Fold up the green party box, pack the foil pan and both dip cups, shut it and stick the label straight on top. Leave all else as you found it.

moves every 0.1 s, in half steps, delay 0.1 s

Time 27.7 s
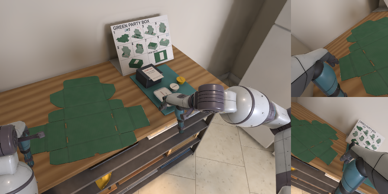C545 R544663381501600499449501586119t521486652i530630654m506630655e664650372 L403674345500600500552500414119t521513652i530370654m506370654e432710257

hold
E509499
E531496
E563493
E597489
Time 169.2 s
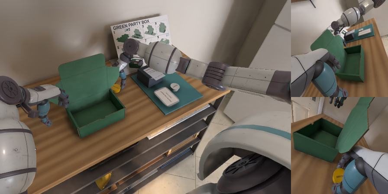C545 R476689452505600493410501457046t521519653i530584654m505586655e596633424 L428650370503600508467509406071t521488653i530396654m505396654e455638247

R543440530
R551438531e546480530
R560436529e556480531
R567440519e565488525
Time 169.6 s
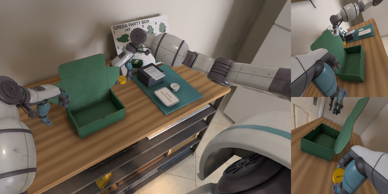C545 R485676458505600493410501457046t521519653i530584654m505586655e604630429 L428650370503600508467509406071t521488653i530396654m505396654e455638247

R564454481501498501500e573504516
R556468443503494503500
R537478422503492500500
R514486415501492499500
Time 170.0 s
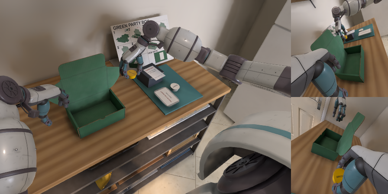C545 R498666455503600495410501456046t521519653i530584654m505586655e620630433 L428650370503600508467509406071t521488653i530396654m505396654e455638247

R490492408500492500500
R473498406499490499500
R460500411499490499500
R452500417499490499500
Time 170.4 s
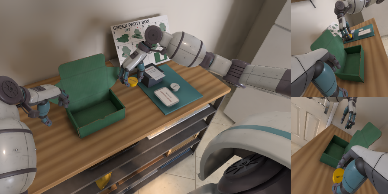C545 R498664435504600497413502450046t522519653i530584654m505586655e622634431 L428650370503600508467509406071t521488653i530396654m505396654e455638247

R443500420497490497500
R437500424497492497500
R434506433499494499500
R436512440500494500500
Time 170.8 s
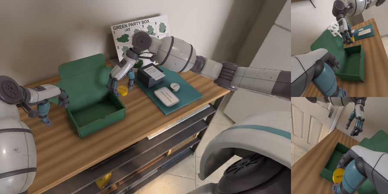C545 R486664418506600496417502444046t522519653i530584654m505586655e610636427 L428650370503600508467509406071t521488653i530396654m505396654e455638247

R439516448
R446518458
R467512477
R488504492
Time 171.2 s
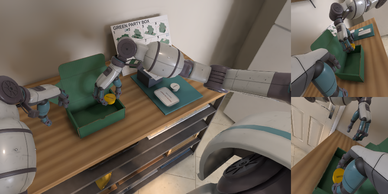C545 R473667406507600496419503442046t522519653i530584654m505586655e597637422 L428650370503600508467509406071t521488653i530396654m505396654e455638247

hold
hold
hold
hold
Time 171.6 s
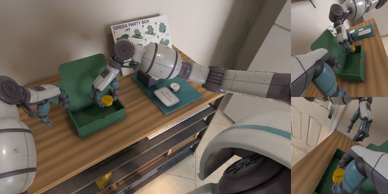C545 R471668405506600496419503442046t522519653i530584654m505586655e596637421 L428650370503600508467509406071t521488653i530396654m505396654e455638247

R500532494e506508497
R502562489i499493499m501495498
R504572490
R503558494
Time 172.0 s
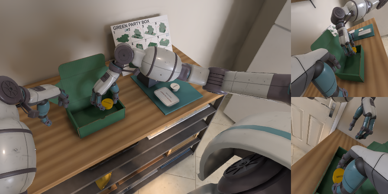C545 R472675404506600496419503442046t522519653i530584654m506586655e597639420 L428651370503600508467509406071t521488653i530396654m505396654e455638247

R503552494
R504550496
R503540497
R500532500
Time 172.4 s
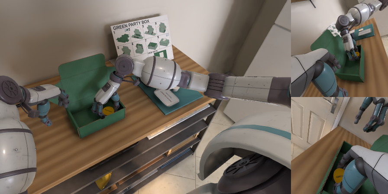C545 R472687403506600496419503442046t522519653i530584655m506586654e598644417 L428650370503600508467509406071t521488653i530396654m505396654e455638247

R500520500
R500512500
hold
R500502500
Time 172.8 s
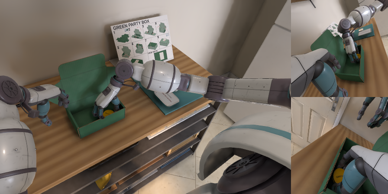C545 R472692403506600496419502442046t522519653i530584655m506586654e599646415 L428650370503600508467509406071t521488653i530396654m505396654e455638247

hold
hold
Rt500506499i500496499m500498499
Rt500501500i500500501m500500501
R500500500t500499500i500501500m500501500
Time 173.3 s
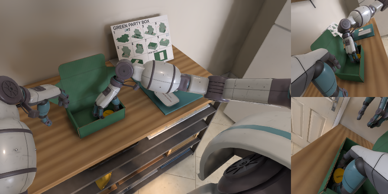C545 R472692403506600496419502442046t522519653i530584655m506586654e599646415 L428650370503600508467509406071t521488653i530396654m505396654e455638247

hold
Rt500499500i500501499m500501499
Rt500499500i500502500m500501500
Rt500495500i500506500m500505500
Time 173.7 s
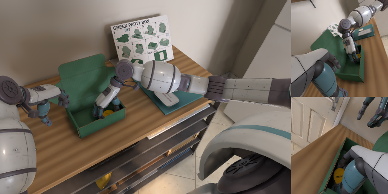C545 R472692403506600496419502442049t521517653i530585655m506587654e599646415 L428650370503600508467509406071t521488653i530396654m505396654e455638247

Rt500494500i500511500m500511500
Rt500492500i500515500m500514500
Rt500491500i500514500m500513500
Rt500488500i500513500m500512500
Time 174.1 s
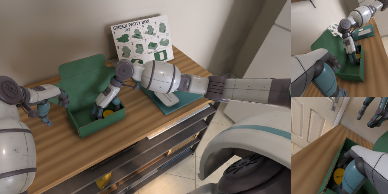C545 R472692403506600496419502442066t521511653i530597655m506598654e599646415 L428650370503600508467509406071t521488653i530396654m505396654e455638247

Rt500487500i500511500m500511500
Rt500488499i500508500m500508500
Rt500491499m500506500
Rt500498499
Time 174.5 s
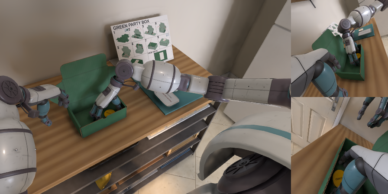C545 R472692403506600496419502442095t521497653i530612655m506612654e599646415 L428650370503600508467509406071t521488653i530396654m505396654e455638247

R499500499t500506500m500501500
hold
R499498499t500505501i500499500m500499500
R497498497t500503500i500500499
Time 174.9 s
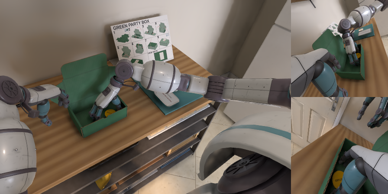C545 R472692403506600496419502442095t521499653i530614655m506615654e599646415 L428650370503600508467509406071t521488653i530396654m505396654e455638247

R497496497t500502500
R494490497i500501500
R494478497
R491458497
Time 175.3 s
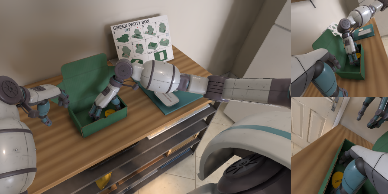C545 R471691402506600496419502442092t521502653i530614654m506614654e598645415 L428650370503600508467509406071t521488653i530396654m505396654e455638247

R490432499
R489412503503500500500
R496404510507500504500
R521414525510508507500
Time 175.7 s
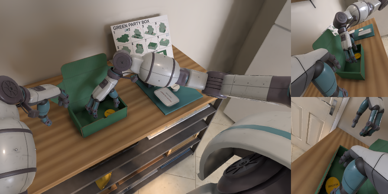C545 R469677402506600497419503442092t521502653i530614655m506614654e595640418 L428650370503600508467509406071t521488653i530396654m505396654e455638247

R561440546512522508500e576488541
R588466561510538507500
R598480562507548504500
R594490558506554503500
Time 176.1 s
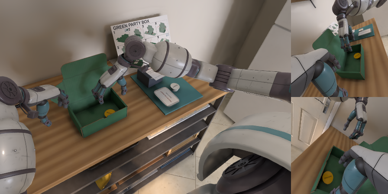C545 R480663411501600505410503456092t521502653i530614655m506614654e609637426 L428651370503600509467509406071t521488653i530396654m505396654e455638247

R587498551506558500500
R582502547506562500500
R581500548506562500500
R584502548506562500500
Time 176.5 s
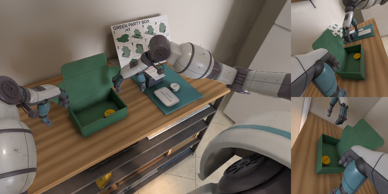C545 R500661423502600508400502499092t521502653i530614655m506614654e631641427 L428650370503600509467509406071t521488653i530396654m505396654e455638247

R584502548506562500500
R584504548506562497500
R582504552504562496500
R582506552503562494500
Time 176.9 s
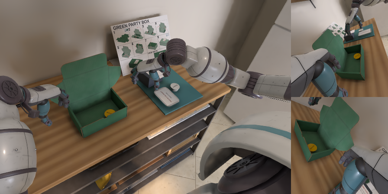C545 R518661433506599510410501544092t521502653i530614655m506614654e646644425 L428650370503600509467509406071t521488653i530396654m505396654e455638247

R584506554503562494500
R584506554504562493500
R584506554504562493500e523502496
R581512554503560494500e523502496
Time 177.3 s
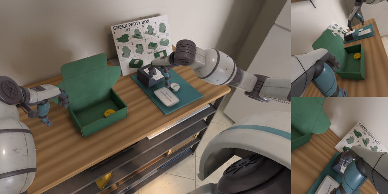C545 R537662445513599507440502580092t521502653i530614655m506614654e654646422 L428650370503600509467509406071t521488653i530396654m505396654e455638247

R577522555503554494500
R570534554501546496500
R561542552500540497500
R547552541500532497500
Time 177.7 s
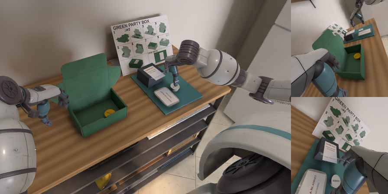C545 R554666457516599502477502597092t521502653i530614655m506614654e660647420 L428650370503600508467509406071t521488653i530396654m505396654e455638247

R531562529500520497500
R516554515500510497500e511508488
R506528505
hold
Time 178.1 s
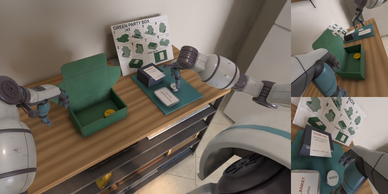C545 R561678463517598499494502600092t521502653i530614655m506614654e664650416 L428650370503600508467509406071t521488653i530396654m505396654e455638247

hold
hold
R499532499t500505500i500497500m500496500
R497562500t500506500i500495500m500495500
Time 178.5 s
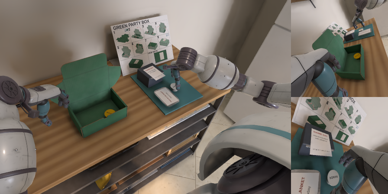C545 R561678463518598499494502600092t521502653i530614655m506614654e664650416 L428650370503600508467509406071t521488653i530396654m505396654e455638247

R500560500t500506500m500495500
R499534501t500505500i500495500m500495500
R500516500t500505500i500495500m500495500
R500510497t500505500i500495500m500495500
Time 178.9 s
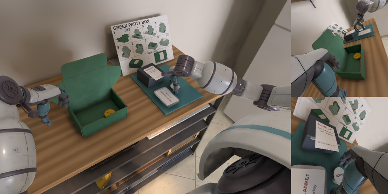C545 R561689463518598499494502600080t522509653i530608655m506608654e664653413 L428650370503600508467509406071t521488653i530396654m505396654e455638247

Rt500505500i500495500m500495500
R500502500t500505500i500495500m500495500
Rt500504500i500495500m500495500
Rt500504500i500495500m500495500
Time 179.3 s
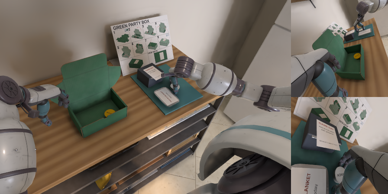C545 R561690463518598499494502600067t522515653i530603655m506601654e665653413 L428650370503600508467509406071t521488653i530396654m505396654e455638247

Rt500504500i500495500m500495500
Rt500504500i500495500m500495500
Rt500504500i500495500m500495500
Rt500503500i500495500m500495500
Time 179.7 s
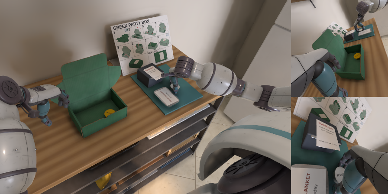C545 R561690463517598499494502600057t522519653i530598655m506595654e665653413 L428650370503600508467509406071t521488653i530396654m505396654e455638247

Rt500503500i500495500m500495500
Rt500499500i500495500m500501500
Ri500495500m500501500
Ri500495500
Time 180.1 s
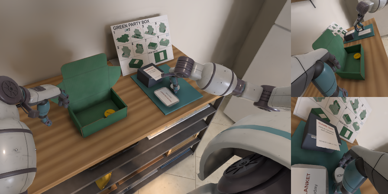C545 R561690463517598499494502600051t522521653i530593655m506591655e665653413 L428650370503600508467509406071t521488653i530396654m505396654e455638247

Ri500494500
Ri500494500
Rt500501500i500499500
Rt500506499i500498499m500498499
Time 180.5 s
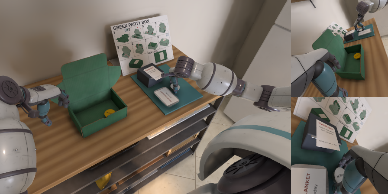C545 R561690463517598499494502600051t522520653i529589655m506592655e665653413 L428650370503600508467509406071t521488653i530396654m505396654e455638247

Rt500510499i500495499m500497499
Rt501512499i500493499m500496499
Rt501510499
Rt501510499i500491498m500496499
